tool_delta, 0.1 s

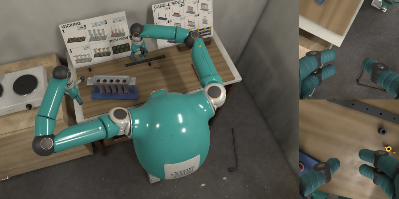R -86 1160 912, -1 100 1, 81 0 59, 25, tips 0 -21 145, 12 21 146, -12 21 146. L -390 1069 577, 0 100 0, 65 0 -76, 35, tips 0 27 146, 12 -25 147, -12 -25 146. Base. Camera 2193, -2 88 47, 100 2 0

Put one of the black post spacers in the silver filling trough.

R507551543500500525502t500498500i500501501m500501501 L500500500500500500501t500500500i500501500m500500500 B500500500
